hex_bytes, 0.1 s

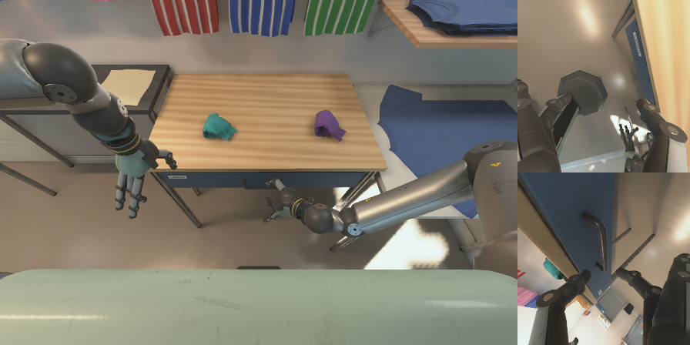R 37 631 317, -52 59 62, 1 73 -68, 36, tips 0 -28 145, 23 100 131, 0 26 146, -23 103 129. L -276 464 268, -1 100 -1, 46 1 89, 99, tips 0 59 145, 23 -103 129, 0 -57 147, -23 -103 129. Base. Head 0 57. Camera 1390, 0 84 54, 100 0 0

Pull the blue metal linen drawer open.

8047FA816800800800B7A8008008008008008008007F3800800800800800800800800800800366800800800800800800800800800800800800800800800800800
